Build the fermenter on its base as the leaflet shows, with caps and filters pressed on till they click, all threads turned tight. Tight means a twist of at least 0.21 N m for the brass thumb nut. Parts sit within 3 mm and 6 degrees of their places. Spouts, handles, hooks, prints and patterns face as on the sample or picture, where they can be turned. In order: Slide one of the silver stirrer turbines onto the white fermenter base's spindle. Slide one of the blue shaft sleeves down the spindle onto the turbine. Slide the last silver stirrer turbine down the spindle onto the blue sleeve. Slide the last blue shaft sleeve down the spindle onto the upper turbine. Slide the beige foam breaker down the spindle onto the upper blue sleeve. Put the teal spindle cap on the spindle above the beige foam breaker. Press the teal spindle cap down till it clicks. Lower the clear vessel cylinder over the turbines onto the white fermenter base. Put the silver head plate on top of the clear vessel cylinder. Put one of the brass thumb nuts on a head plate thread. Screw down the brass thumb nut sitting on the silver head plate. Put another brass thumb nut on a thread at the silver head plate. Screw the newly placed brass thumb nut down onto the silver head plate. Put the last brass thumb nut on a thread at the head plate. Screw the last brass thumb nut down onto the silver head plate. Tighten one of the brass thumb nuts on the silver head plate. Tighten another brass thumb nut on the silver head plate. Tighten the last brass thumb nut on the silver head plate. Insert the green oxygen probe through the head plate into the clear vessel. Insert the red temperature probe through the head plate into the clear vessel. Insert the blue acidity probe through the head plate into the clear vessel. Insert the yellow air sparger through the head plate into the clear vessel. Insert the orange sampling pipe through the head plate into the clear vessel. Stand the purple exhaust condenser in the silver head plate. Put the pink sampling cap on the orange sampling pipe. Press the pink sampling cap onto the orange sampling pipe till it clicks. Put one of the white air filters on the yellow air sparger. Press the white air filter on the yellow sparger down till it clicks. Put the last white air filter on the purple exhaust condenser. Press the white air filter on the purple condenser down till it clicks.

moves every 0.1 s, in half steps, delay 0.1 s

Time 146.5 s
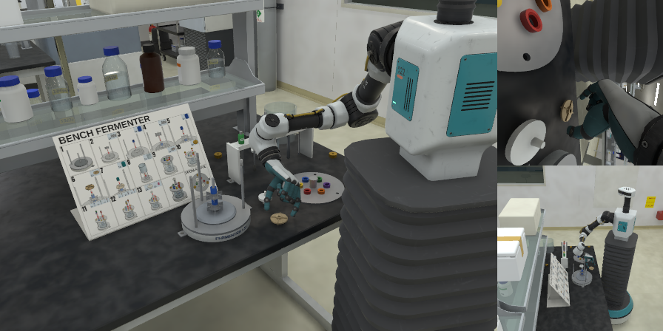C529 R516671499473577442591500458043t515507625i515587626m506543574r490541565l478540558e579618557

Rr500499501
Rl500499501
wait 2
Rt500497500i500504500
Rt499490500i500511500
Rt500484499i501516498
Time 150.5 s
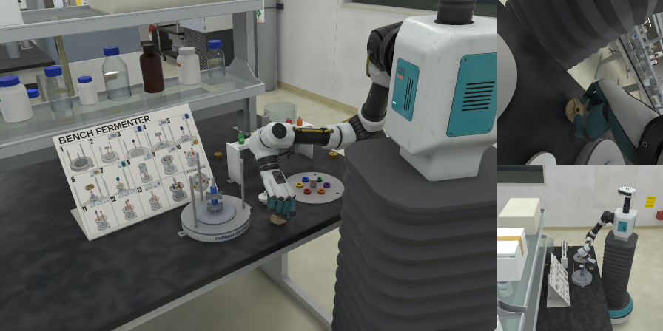C529 R514679497482597487558500419013t517527607i518567607m506543575r490540567l479539560e582632538

hold
hold
Rt500505500i500496501
hold
Ri500495500
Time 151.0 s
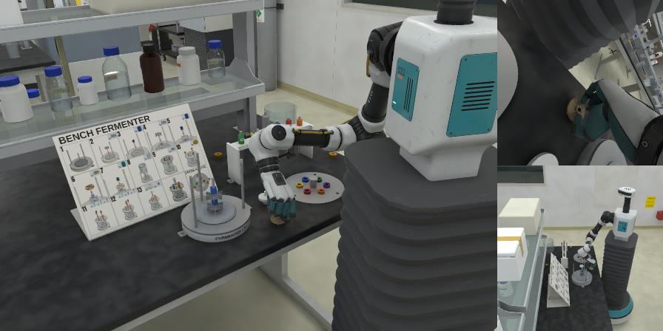C529 R514679497482597487558500419010t517529607i518565608m506543575r490540567l479539560e582632538

Ri500495500
Rt500501500i501495500
Rt500498500i500499500
Rt500500498i500498498m500500499r500500499l500500499
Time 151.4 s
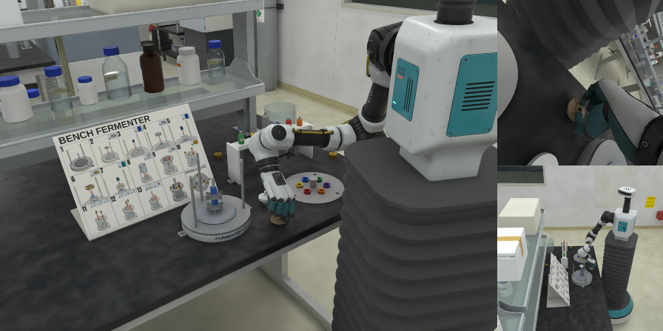C529 R514679497482597487558500419005t517532607i518561608m506543575r490540567l479539560e582632538

Rt501502498i501497498m500500497r500500497l500500498
R499488498t501504498i501495498l501500497
R499470498m500500497r500500497
R496450493500502500500m500500497r500500497l501500497
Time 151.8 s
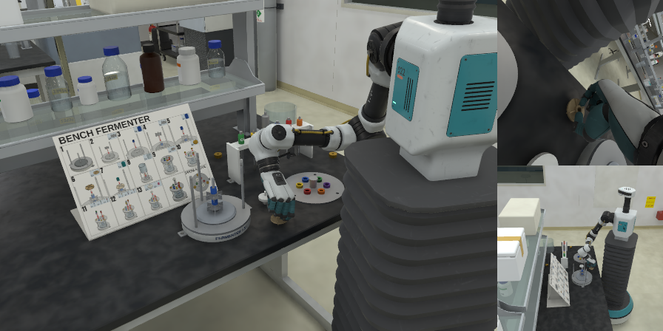C529 R514678497482597487558500419005t518532606i518560608m506543572r490540564l479539557e582631539

R487436487498504501500t500504499i501495498m500500497r500500497
R475426475497508502500t500505498i501493497m500500497r500500497l500500498
R463418466496510500500t499506497m500500497r500500497l500501498
R452412459496514500500
